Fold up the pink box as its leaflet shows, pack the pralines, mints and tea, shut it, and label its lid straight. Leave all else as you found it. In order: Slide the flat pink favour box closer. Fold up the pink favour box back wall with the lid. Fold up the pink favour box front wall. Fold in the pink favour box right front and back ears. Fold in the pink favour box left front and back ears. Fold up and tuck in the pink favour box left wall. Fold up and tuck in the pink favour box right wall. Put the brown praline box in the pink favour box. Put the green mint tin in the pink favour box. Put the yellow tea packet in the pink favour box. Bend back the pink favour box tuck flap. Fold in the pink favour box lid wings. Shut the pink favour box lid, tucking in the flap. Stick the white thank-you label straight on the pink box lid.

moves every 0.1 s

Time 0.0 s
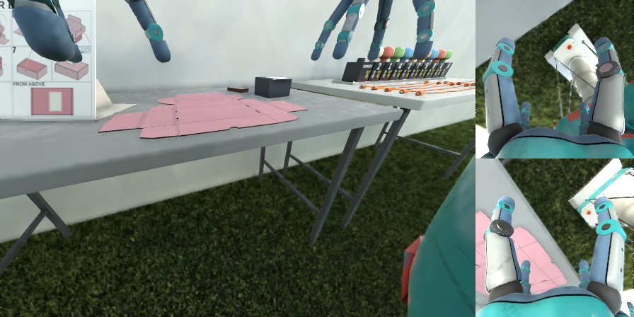C531 R547492326499600500422500437126t500427623i572500623m500572623r428500623e605413290 L465493285500600501577500563126t500573623i573500623m500427623r427500623e406456244 E461531

R500499499 L500499499
E510497
E534489
E567477
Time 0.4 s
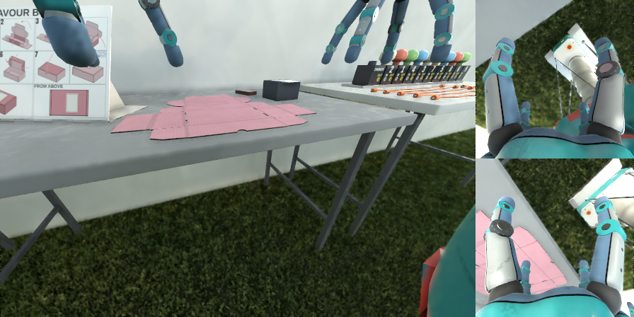C529 R554493321499600500418500443126t500427623i572500623m500572623r428500623e609413282 L469493287500600501582500557126t500573623i573500623m500427623r427500623e408456251 E465529

E600466
E622459
E630456
E621459
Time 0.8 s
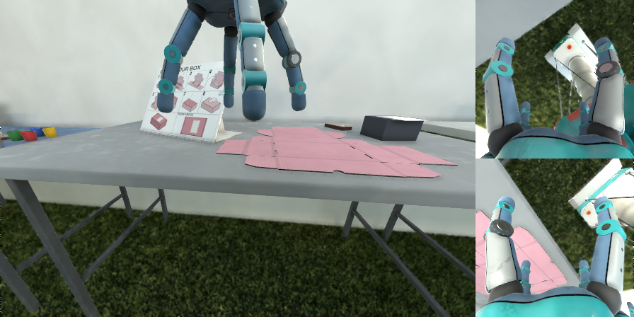C519 R594497281500600501400500490126t500427623i572500623m500572623r428500623e623418219 L503498292500600500599500510126t500573623i573500623m500427623r427500623e432461290 E494520

E597467
E561480
hold
hold
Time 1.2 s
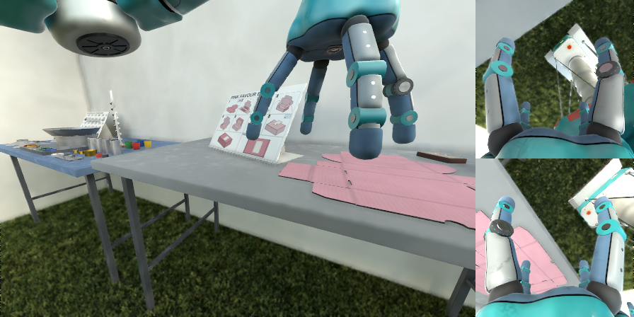C514 R606500254500600501401500517126t500427623i572500623m500572623r428500623e618420186 L521500288500600500599500484126t500573623i573500623m500427623r427500623e452463305 E510515

hold
hold
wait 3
B500500504
B500500513
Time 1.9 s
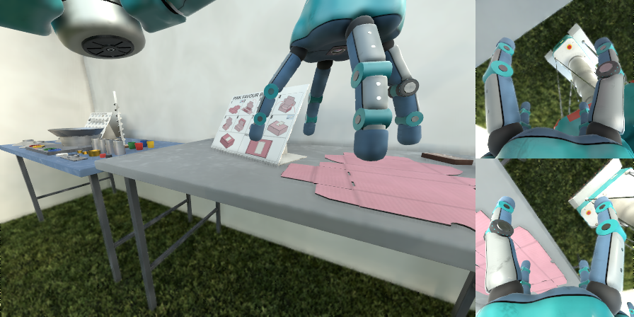C514 R606500252500600501402500518126t500427623i572500623m500572623r428500623e617420185 L522500288500600500598500483126t500573623i573500623m500427623r427500623e453463306 E510514

B500500525
B500501536
R500499500 B500502545
B500503554
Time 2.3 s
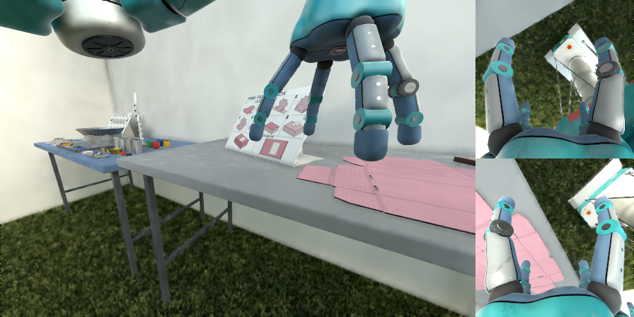C514 R606500252500600501402500518126t500427623i572500623m500572623r428500623e617421185 L522500288500600500598500483126t500573623i573500623m500427623r427500623e453463306 E510514

R500499501 B500504562
L499499500 B500506567
B500507572
R499499501 B500509576
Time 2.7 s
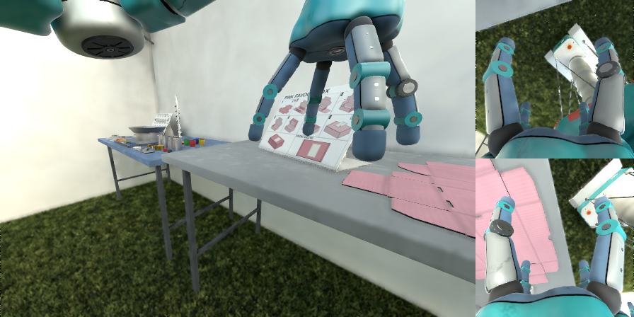C514 R606500253500600501402500518126t500427623i572500623m500572623r428500623e617421185 L522500288501600500598500483126t500573623i573500623m500427623r427500623e453463306 E510514

B500512580
B501514582
B502516581
B502518577
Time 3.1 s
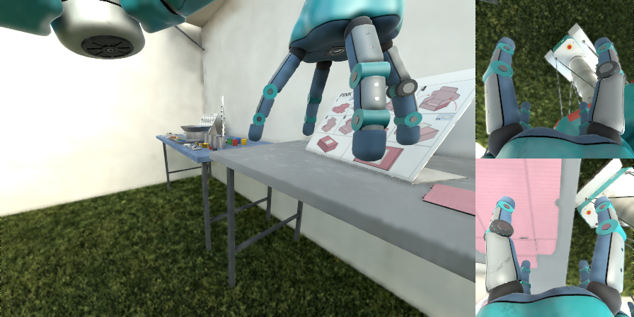C514 R606500253500600501402500518126t500427623i572500623m500572623r428500623e618421185 L522500288501600500598500483126t500573623i573500623m500427623r427500623e453463306 E510514

B502521571
B501523564
B501526557
B500528553
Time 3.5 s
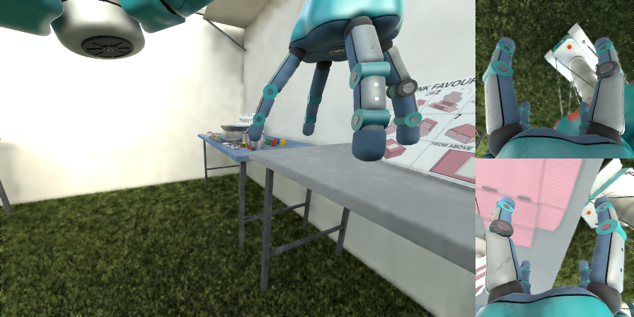C514 R606500253500600501402500518126t500427623i572500623m500572623r428500623e617421186 L522500288501600500598500483126t500573623i573500623m500427623r427500623e453464306 E510514

B500529546
R500499499 B499531539
B499532530
B499534522
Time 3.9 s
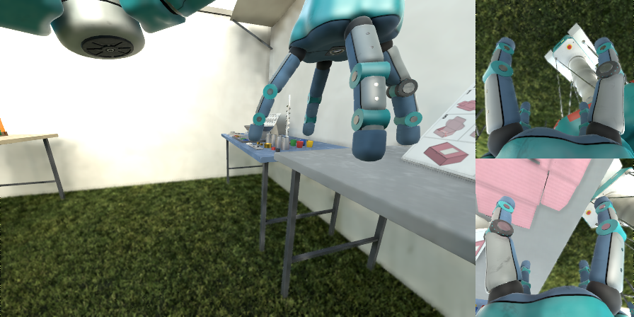C514 R606500253500600501402500518126t500427623i572500623m500572623r428500623e617420185 L522500288501600500598500483126t500573623i573500623m500427623r427500623e453463306 E510514

R500498498 B498535512
B494536502
B482536501
B466533518
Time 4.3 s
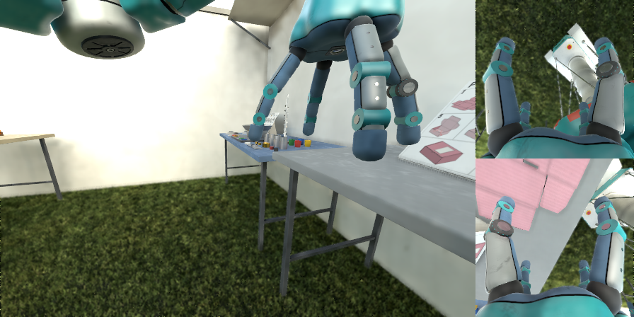C514 R606500252500600500402500518126t500427623i572500623m500572623r428500623e617420184 L522500288500600500598500483126t500573623i573500623m500427623r427500623e452463305 E510514

B453531526
B446530526
B444529525
B447528525
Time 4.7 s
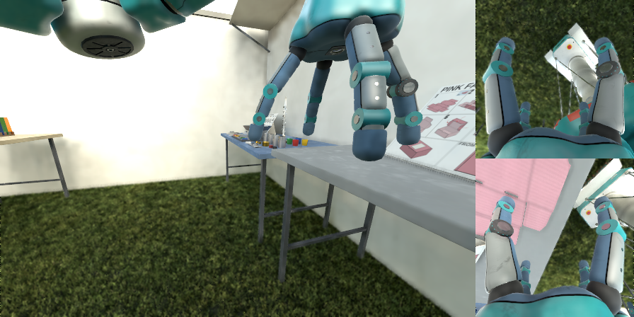C514 R606499252500600501402500518126t500427623i572500623m500572623r428500623e617420185 L522500288500600500598500483126t500573623i573500623m500427623r427500623e453463306 E510514

B456527525
B471527525
B485527524
B493527520
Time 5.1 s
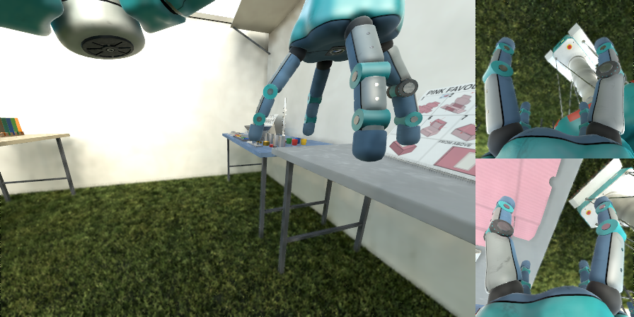C514 R606500252500600501402500518126t500427623i572500623m500572623r428500623e617420185 L522500288500600501598500483126t500573623i573500623m500427623r427500623e453463306 E510514

B496527504
R501499498 L501498498 B497528484
B497528469
B497527457
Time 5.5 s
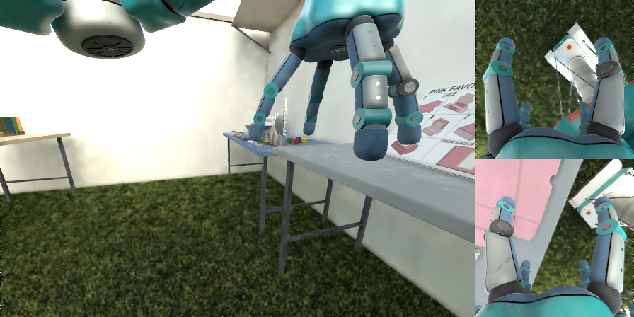C514 R606500252500600501402500518126t500427623i572500623m500572623r428500623e617420185 L522500288501600500598499483126t500573623i573500623m500427623r427500623e453463306 E510514

R500499499 L501499500 B496526451
B496524446
B496522445
R500499500 L500499500 B497520441
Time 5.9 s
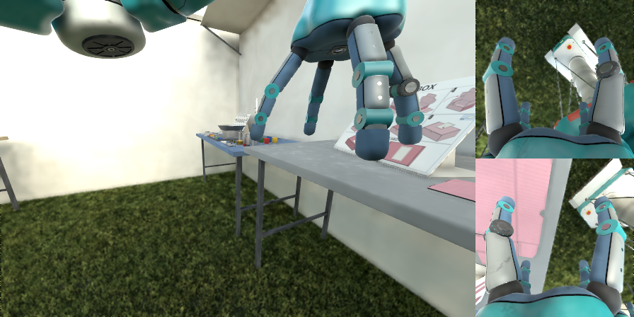C514 R606500252500600501402500518126t500427623i572500623m500572623r428500623e617420185 L522500288500600500598500483126t500573623i573500623m500427623r427500623e453463306 E510514

B498519431
B498517425
R501499499 B498514421
B499512422
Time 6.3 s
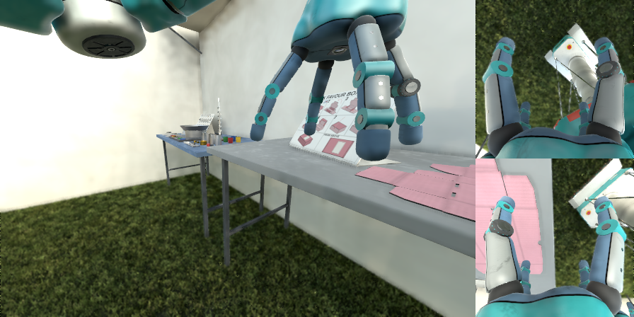C514 R606500252500600501402500518126t500427623i572500623m500572623r428500623e617420184 L522500288500600500598500483126t500573623i573500623m500427623r427500623e453463306 E510514

L500499500 B500509419
B500507416
B500505416
B501502420
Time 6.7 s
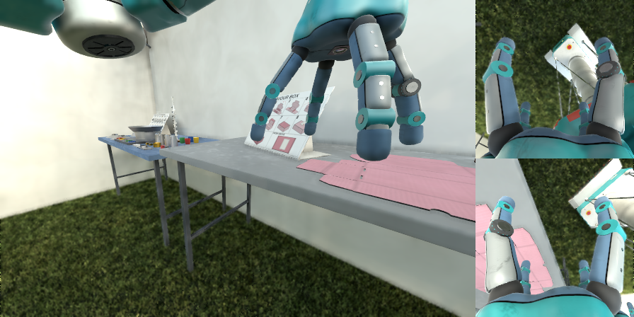C514 R606500252500600501402500518126t500427623i572500623m500572623r428500623e617420184 L522500288500600500598500483126t500573623i573500623m500427623r427500623e453463306 E510514

B502499422
B503498422
B503496426
L501499500 B502494431
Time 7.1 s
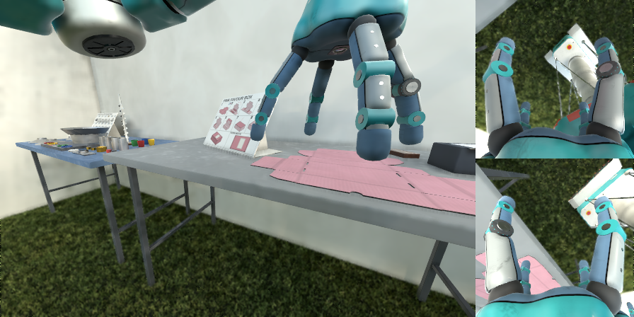C514 R606500252500600501402500518126t500427623i572500623m500572623r428500623e617420184 L522500288500600500598500483126t500573623i573500623m500427623r427500623e453463306 E510514

B502492437
B502490444
B501488453
R500499501 B500486461
